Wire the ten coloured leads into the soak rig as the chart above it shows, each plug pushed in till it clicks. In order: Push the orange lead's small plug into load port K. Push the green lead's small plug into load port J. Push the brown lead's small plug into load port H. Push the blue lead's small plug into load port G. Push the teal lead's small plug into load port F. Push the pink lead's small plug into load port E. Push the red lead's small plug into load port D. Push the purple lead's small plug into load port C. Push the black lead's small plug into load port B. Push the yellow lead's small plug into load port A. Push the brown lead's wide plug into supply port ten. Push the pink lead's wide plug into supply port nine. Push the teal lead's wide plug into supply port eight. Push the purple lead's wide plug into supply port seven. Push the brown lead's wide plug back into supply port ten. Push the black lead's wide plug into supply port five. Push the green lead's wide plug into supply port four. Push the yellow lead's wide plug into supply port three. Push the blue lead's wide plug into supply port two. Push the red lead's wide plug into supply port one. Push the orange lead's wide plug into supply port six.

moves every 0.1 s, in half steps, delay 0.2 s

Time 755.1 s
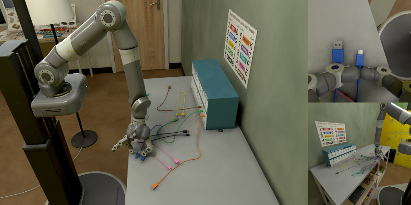C534 R470723466490597476406498534000t500488657i530624657m500509660r470625656e458560491

Rt500514491i500493506m500477484r500493506
R498498500t500514491i500492506m500476484r500492506
R498492500i500492506r500492506
R500482500t500512492i500492506m500479486r500492506
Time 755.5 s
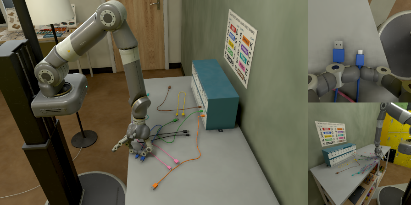C534 R470723466490597476406498534000t500489658i530620660m500509660r470620661e458560491

R500476500t500510494i500492505m500484490r500492505
R500482500t500507496i500492505m500487493r500492505
Ri500492505r500492505
Ri500492505m500487492r500492505
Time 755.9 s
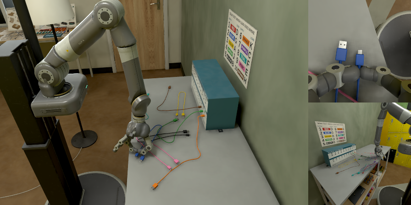C534 R470720466490597476406498534000t500488658i530611668m500508661r470611668e455557490

Rt500508495i500492504r500492505
R500498500i500491504r500492504
R500480502498496500500
R503458505496490501500
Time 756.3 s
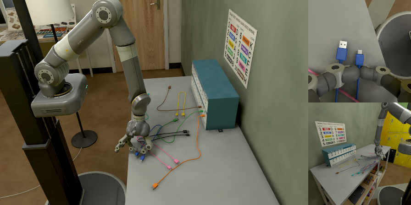C534 R470719466490597476406498534000t500488658i530601673m500508661r470601674e455556490

R510438518497482503500
R518428529495476503500
R529424541492470502500t500509494m500485490r500499500
R536424554490466502500t500511493m500483488
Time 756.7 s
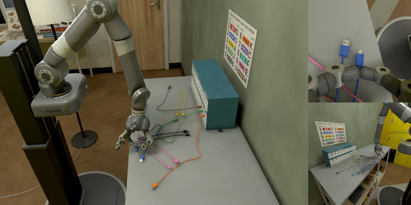C534 R471710468491596474404498526000t500488658i530595676m500508661r470596676e449549491

R540428563491466504500t500512492m500481486
R545434566490466502500t500514491m500478485
R545444566490464502500t500515490m500476483
R545452566490464500500t500516490m500475482
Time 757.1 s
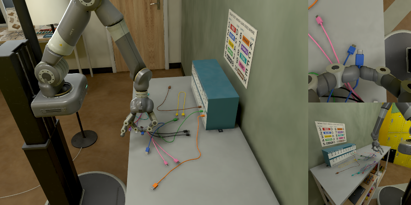C534 R479694479497594466400498502000t500488658i530595676m500508661r470595676e438540497

R543462564492464500500
R542470561491464498500t500516489
R541478559491464498500
R539482559491464498500
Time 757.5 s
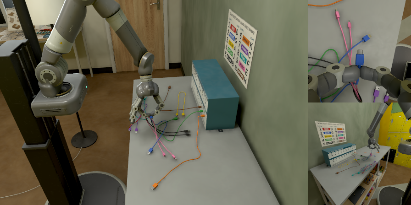C534 R489682493507591460403496474000t500489659i530595676m500508661r470595676e433536503

R537490559491466496500
R539494557490464494500
R538498555493464495500
R538502555495464495500
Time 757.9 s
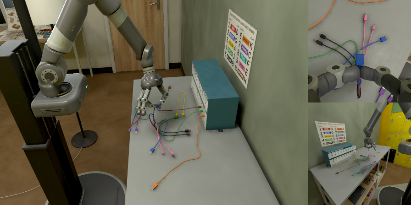C534 R498678507520588457414495449000t500489659i530595676m500509662r470595676e433537509

R539506557494464493500
R540510561492464491500
R540514563494464491500
R542520563496464493500
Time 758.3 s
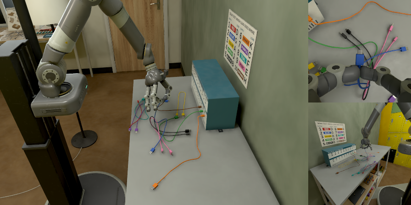C534 R507679519535585460431494428000t500489659i530595676m500509662r470595676e436540514

R545526564496464493500
R547534566496464491500
R551542567496464491500
R557546563498464490500
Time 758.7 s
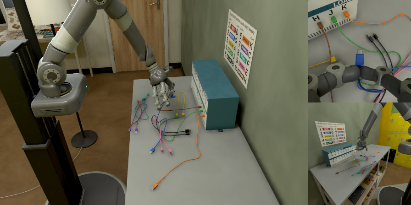C534 R517683534549581468453494412000t500489659i530595676m500509662r470595676e441545521

R562550550498466490500e546552513
R567552535498470490500
R563548517501476494500
R557544506501482496500
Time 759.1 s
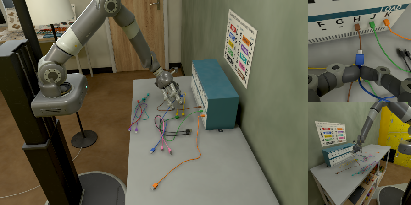C534 R530693548561576480478492403000t500489659i530595676m500509662r470595676e449556527

R547538500503490495500
R538532498502494498500
R522518497
R507506496
